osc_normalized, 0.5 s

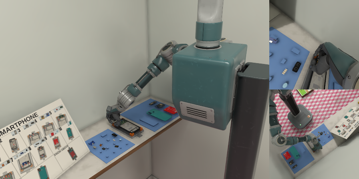R 601 -159 886, 0 0 -100, 98 -18 0, 5, tips 18 32 106, 18 62 107, 7 43 73, -10 40 65, -21 39 58. Base. Camera -190 712 1630, 54 -74 -41, -82 -57 -5

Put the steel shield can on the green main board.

[-0.070, 0.743, 0.000, 0.000, 0.000, 0.000, 0.79, 0.000, 0.000, 0.000, 0.000, 0.000, 0.000, 0.000, 0.000, 0.000, 0.000, 0.000, 0.000, 0.000, 0.000, 0.000, 0.000, 0.000, 0.000]
